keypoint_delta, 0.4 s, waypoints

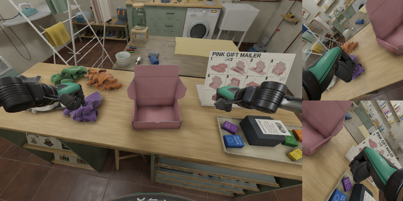R 285 408 338, 12 99 11, -12 -9 99, 0, tips 21 44 81, 18 48 125, 6 44 74, -10 41 66, -23 39 60. L -270 381 326, 3 99 13, -15 13 -98, 0, tips 21 -44 80, 17 -47 124, 6 -44 75, -10 -40 66, -23 -39 60. Base. Head 0 46. Camera 572, 0 74 67, 100 0 0

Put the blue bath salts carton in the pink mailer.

R504498493498500503498500503t500500500i500500500m500500500r500500500l500500500 L504497493499499503499499502t500501500i500499501m500500500r500500500l500500501 B457478498 E501500
